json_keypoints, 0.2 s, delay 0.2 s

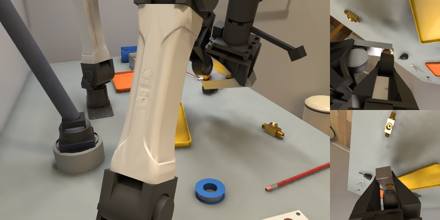R 391 21 129, 5 39 -92, -73 -61 -31, 32. L 313 97 154, 65 20 -74, -50 84 -21, 27. Camera 39 -570 351, 23 88 -41, 96 -27 -4
{"right": {"points": [384.8, -26.6, 239.3, 410.1, 36.4, 137.0, 372.4, 4.6, 121.2]}, "left": {"points": [235.6, 72.4, 242.6, 301.5, 116.1, 149.4, 324.8, 77.0, 159.1]}}

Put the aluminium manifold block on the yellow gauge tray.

{"right": {"points": [384.0, -25.9, 239.2, 405.6, 33.9, 135.4, 375.2, 8.4, 122.7]}, "left": {"points": [227.9, 100.1, 239.3, 313.7, 114.4, 154.7, 310.7, 78.1, 153.4]}}
